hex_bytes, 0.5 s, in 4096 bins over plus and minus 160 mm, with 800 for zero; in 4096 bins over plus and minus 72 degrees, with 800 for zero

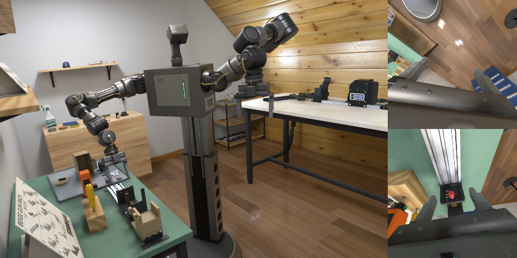R -414 552 1202, 26 91 -33, 79 0 61, 77. L 215 246 1018, 0 100 0, 88 0 -47, 110. Base. Camera 1527, -2 27 96, 100 9 0

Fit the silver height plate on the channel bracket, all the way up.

8018037FC8008008004D67F97F47FF80080080000080080077B
